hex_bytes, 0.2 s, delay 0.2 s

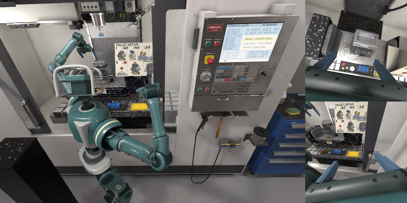R -41 433 794, -12 39 91, 96 -17 20, 110. L -587 400 1368, 2 87 49, 100 -1 -2, 110. Base. Camera 1886, -2 55 83, 100 3 0

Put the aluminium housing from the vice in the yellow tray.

8008008008008008000009177DB94480F79980766E800800800
